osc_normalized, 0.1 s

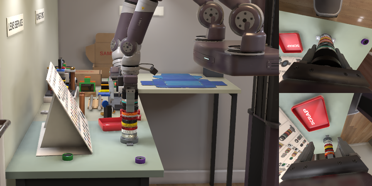R 417 -171 135, 0 48 -87, -100 -1 0, 78. L 415 -3 135, 0 -1 -100, 11 99 -1, 59. Base. Camera 672 1644 542, -17 -96 -21, -99 17 2

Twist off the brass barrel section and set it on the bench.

[0.000, 0.000, 0.000, 0.000, 0.000, 0.000, -0.65, 0.000, 0.000, 0.000, -0.001, -0.001, 0.329, -0.05, 0.000, 0.000, 0.000]
